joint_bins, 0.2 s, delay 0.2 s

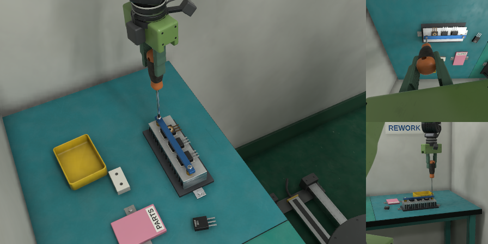R joints 4 29 106 0 45 -55, 793 -55 225, 1 1 -100, -77 64 0, 31. Torso joints 599. Base. Camera 625 533 769, 12 -64 -76, -99 -17 -1

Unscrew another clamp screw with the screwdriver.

128 128 128 129 128 63 0 128 128 128 128
